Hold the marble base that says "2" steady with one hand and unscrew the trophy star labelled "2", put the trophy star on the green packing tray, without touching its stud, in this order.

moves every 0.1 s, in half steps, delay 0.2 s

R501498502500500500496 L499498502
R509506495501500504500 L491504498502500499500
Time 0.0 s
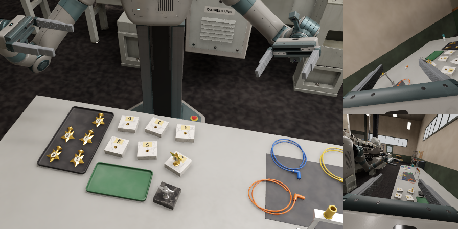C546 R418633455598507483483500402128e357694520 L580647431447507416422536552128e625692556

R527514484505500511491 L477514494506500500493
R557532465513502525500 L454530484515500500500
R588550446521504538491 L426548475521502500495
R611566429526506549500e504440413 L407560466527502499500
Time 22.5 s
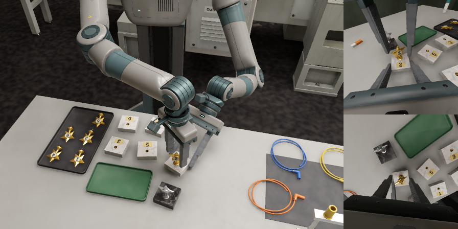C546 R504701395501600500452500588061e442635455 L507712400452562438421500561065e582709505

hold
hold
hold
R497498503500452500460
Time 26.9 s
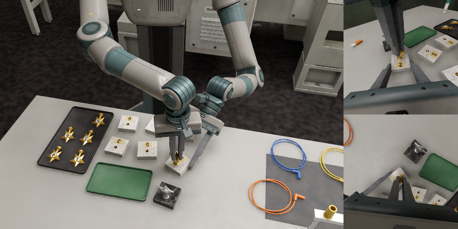C546 R504701395500600500406500467010e442632455 L507712400452562437421500561065e582709505

R497498503500346500500
R499498502500346500500
R499498502500352500500
R499498504500388500500
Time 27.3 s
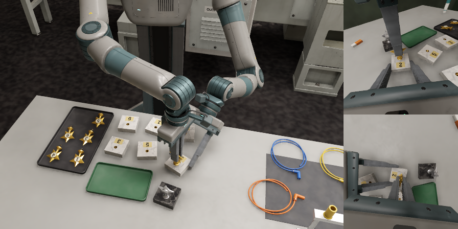C546 R504701395500600500463500407010e442632455 L507712400452562437420500561065e582709505

hold
R497498505500472500500
hold
hold
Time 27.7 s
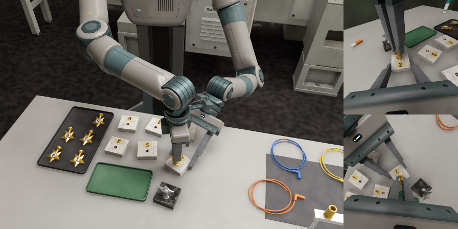C546 R504701395500600500520500402010e442631455 L507712400452561437420500561065e582709505

R499498502
hold
hold
hold
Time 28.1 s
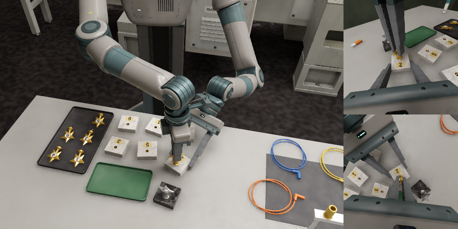C546 R504701396500600500522500402010e442631455 L507712400452562438421500561065e582709505

R497498503500548500540
R497498503500596500540
R497498503500634500533
R497498503500648500500
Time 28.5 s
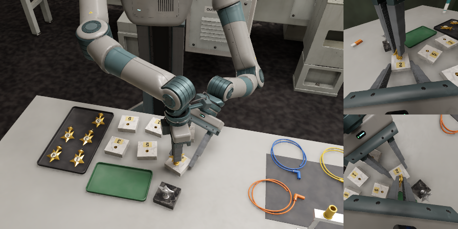C546 R504701396500600500511500401043e442632455 L507712400452562438421500561065e582709505

R497498505500652500500
R499498504500652500500
R499498504500654500500
R499498502500654500500
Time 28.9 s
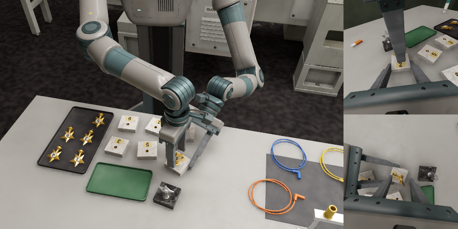C546 R504701396500600500436500423061e442632455 L507712400452562438421500561065e582709505

R497496503500654500500
R497496503500654500500
R497498503500654500500e507516504
R499498502500654500500
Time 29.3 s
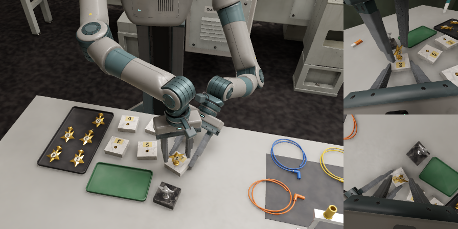C546 R504701396500600500400500498061e442633455 L507712400452562438421500561065e582709505

R499498502500654500500
R499498502500654500500
R497498503500618500460
R497498505500530500460
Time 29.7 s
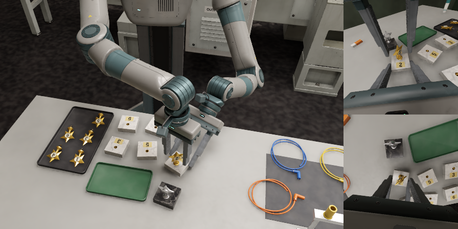C546 R504701395500600500433500575061e442635455 L507712400452562438421500561065e582709505

R497496505500442500460
R499496502500382500480
R499496502500356500500
R499498502500348500500
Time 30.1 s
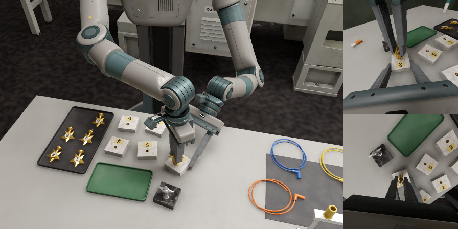C546 R504701396500600500445500583010e442635455 L507712400452562438421500561065e582709505

R497498503498346501500
R497498503498346501500
R497498503498346501500
R497496503500346500500
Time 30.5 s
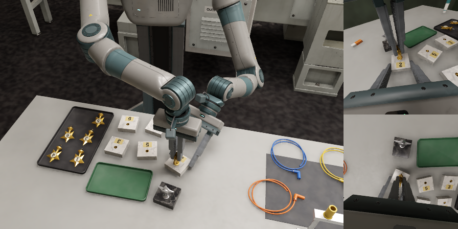C546 R504701396500600500401500515010e442633455 L507712400452562437421500561065e582709505

R499496502500346500500
R499496502500346500500
R499498502500346500500
R499498502498346501500
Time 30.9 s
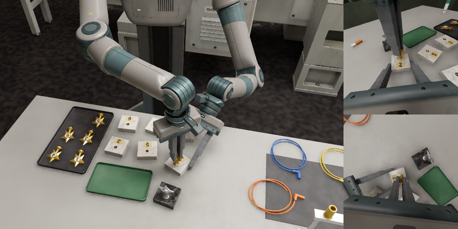C546 R504701396500600500424500435010e442632455 L507712400452562437421500561065e582709505

R499498504498348501540
R497498503498406501540
R497498503500498500540
R497496503500582500517
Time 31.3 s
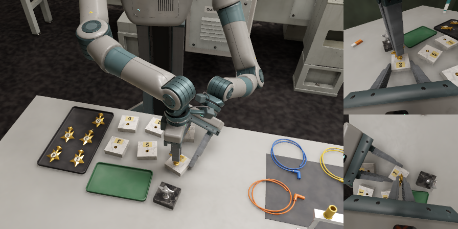C546 R504701395500600500488500401012e442631455 L507712400452561437420500561065e582709505

R497496503500630500500
R499496504500646500500e509512504
R499498504500652500500
R499498502500652500500
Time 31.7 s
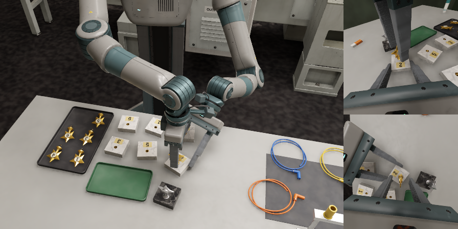C546 R504701395500600500461500408060e442631455 L507712400452562438421500561065e582709505

R497498503500654500500
R497498503500654500500
R497498503500654500500
R497498503500654500500
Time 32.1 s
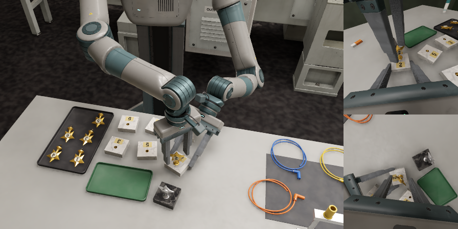C546 R504701395500600500405500469060e443633455 L507712400452562438421500561065e582709505

R499498502500654500500
R499498504500654500500
R499498504500654500500
R497498505500648500500e511514501
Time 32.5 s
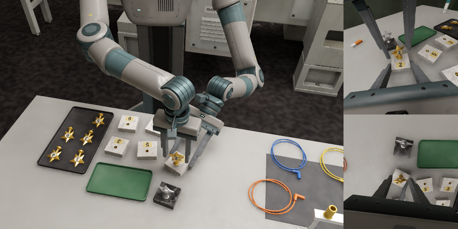C546 R504701395500600500409500542060e442633455 L507712400452562438421500561065e582709505

R497496503500610500500
R497496503500564500500
hold
hold
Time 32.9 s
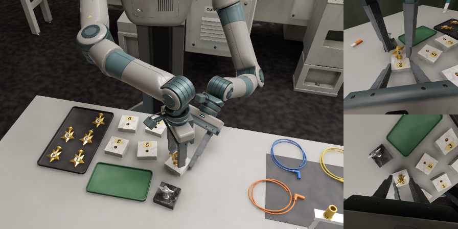C546 R504701395501600500472500596060e442635455 L507712400452562438421500561065e582709505

hold
hold
R499498502500452500460
R499498502500406500460
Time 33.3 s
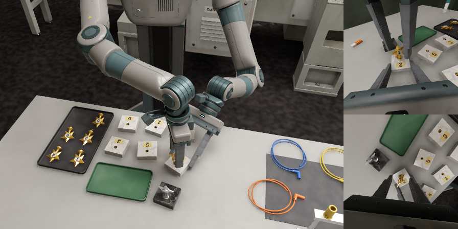C546 R504701396500600500478500598060e442635455 L507712400452562438421500561065e582709505

R499498502498366501460
R499498504498352501476
R497498503498348501500
R497496503500348500500
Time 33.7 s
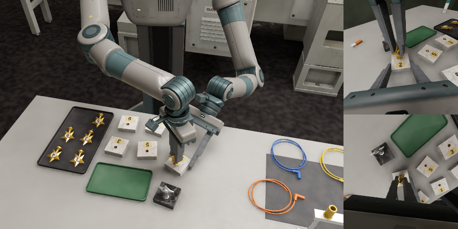C546 R504701395500600500434500576011e443634455 L507712400452562438421500561065e582709505

R497496503500346500500
R499496502500346500500
R499496502500346500500
R499498504500346500500
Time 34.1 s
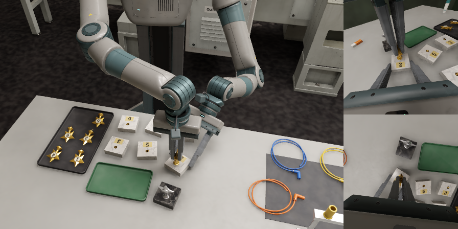C546 R504701395500600500400500501010e442633455 L507712400452562438421500561065e582709505

R499498504499346498500
R497498503499346498500
R497498503500346500500
R497498503500346500500
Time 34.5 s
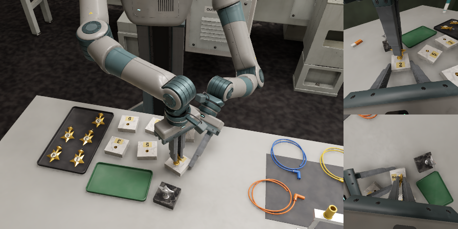C546 R504701396500600500434500425010e442631455 L507712400452562437421500561065e582709505

R497498503500382500540
R499498502500470500540
R499498502500558500540
R499496502500618500511e511512503
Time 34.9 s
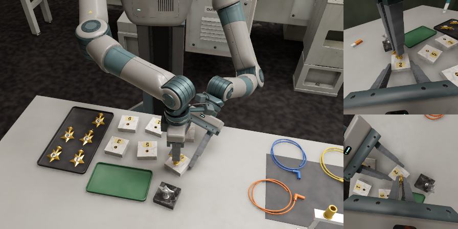C546 R504701396500600500504500400034e442631455 L507712400452562438421500561065e582709505

R497496505500642500500
R497496505500650500500
R497498503500654500500
R499498502500654500500
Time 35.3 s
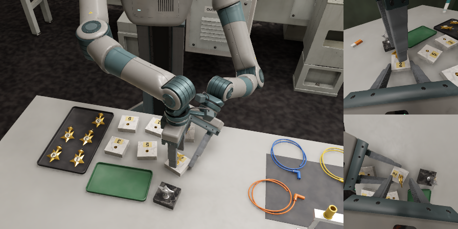C546 R504701396500600500448500415060e442632455 L507712400452562438421500561065e582709505

R499498502500654500500
R497498503500654500500
R497498505500654500500
R497498505500654500500
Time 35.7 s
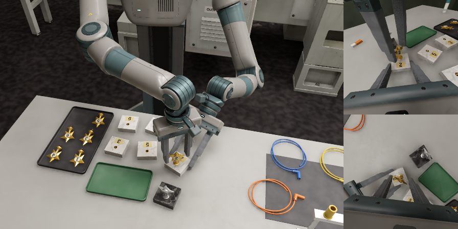C546 R504701395500600500401500483060e442633455 L507712400452562438421500561065e582709505

R497498503500654500500
R497498503500654500500
R497498503500652500460
R499496502500594500460
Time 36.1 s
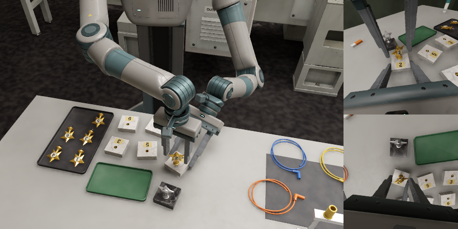C546 R504701396500600500423500564060e442634455 L507712400452562438421500561065e582709505

R499496502500502500460
R499496502500418500481
R499496502500372500500
R499496502500354500500
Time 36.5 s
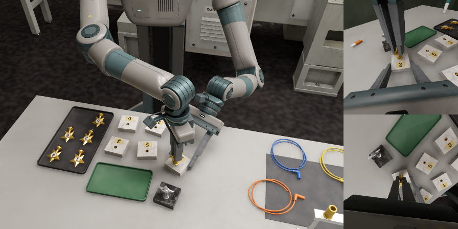C546 R504701396500600500455500589010e442634455 L507712400452562437421500561065e582709505

R497496503500348500500
R497496503500346500500
R497496505500346500500
R497496503500346500500
